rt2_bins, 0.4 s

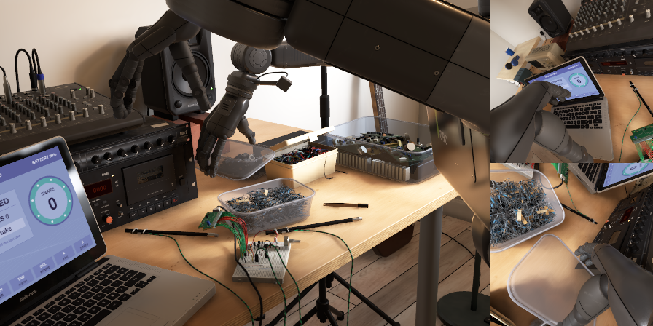R 449 -396 86, 1 -31 -95, 61 75 -24, 96, tips 14 -23 117, 21 116 118, 4 115 120, -13 112 119, -28 108 100. L 501 -52 286, 0 0 -100, -100 0 0, 96, tips 15 12 123, 21 -106 124, 4 -106 125, -13 -107 122, -28 -104 102. Camera 324 667 442, 9 -94 -33, -100 -7 -7

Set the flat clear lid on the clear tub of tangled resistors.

0 113 148 139 152 107 86 0 128 128 128 128 128 128 128 128 128 128 128 128 128 128 128 128 128 128 128 128 128 0 128 128 128 128 128 128 128 128 128 128 128 128 128 128 128
